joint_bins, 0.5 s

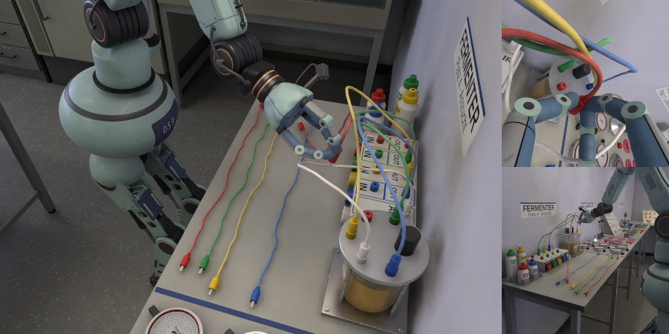R joints 26 20 120 -5 -33 70, 570 -274 285, 84 -38 -40, -21 -89 40, 6, tips 0 -17 145, 7 5 143, -4 6 143. Torso joints 289. Base. Camera 602 -827 756, -23 69 -69, 95 31 -1

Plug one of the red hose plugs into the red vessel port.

126 176 91 137 88 182 27 128 132 125 124 126 124 132 126 123 128 128 128 128
